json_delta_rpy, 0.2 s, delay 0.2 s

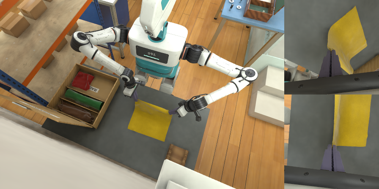R 362 -31 912, 12 20 -97, 99 -6 11, 2. L 369 223 911, 9 -47 -88, 86 -40 30, 2. Base. Camera 752 183 1983, -37 -16 -91, -35 94 -2

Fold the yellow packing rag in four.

{"right": {"position": {"x": 10.4, "y": -0.2, "z": 2.7}, "rotation": {"roll": 1.0, "pitch": 1.8, "yaw": 0.5}, "grip": 0.00}, "left": {"position": {"x": 10.0, "y": 0.1, "z": 3.2}, "rotation": {"roll": 0.7, "pitch": 4.0, "yaw": 5.0}, "grip": 0.00}}
